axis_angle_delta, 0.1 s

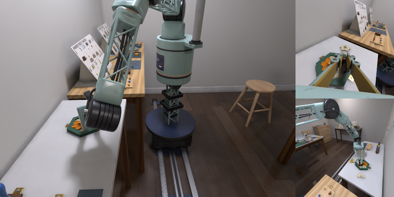R 726 430 856, 7 -86 -50, -100 -8 0, 16. Base. Camera 745 1137 1316, -35 -78 -51, -91 41 -1

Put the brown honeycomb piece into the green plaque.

position: 0.0 0.1 -0.5; rotation: 0.13 -0.55 0.83 0.1; gripper: 0.0
base: 0.0 0.0 0.0
